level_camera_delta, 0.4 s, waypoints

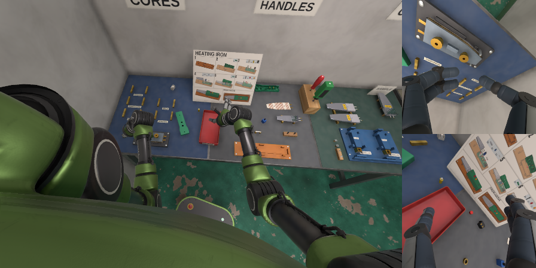R 101 795 549, -11 57 81, 61 -60 51, 126, tips 0 -75 146, 12 74 147, -12 74 147. L -338 824 423, -13 93 34, -91 2 -40, 32, tips 0 25 129, 12 -24 130, -12 -24 130. Base. Head 20 63. Camera 945, 0 89 45, 100 0 0

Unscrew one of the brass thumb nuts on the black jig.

R500500500t500500500i500500500m500500500 L526519518458560495501t500500500i500500500m500500500
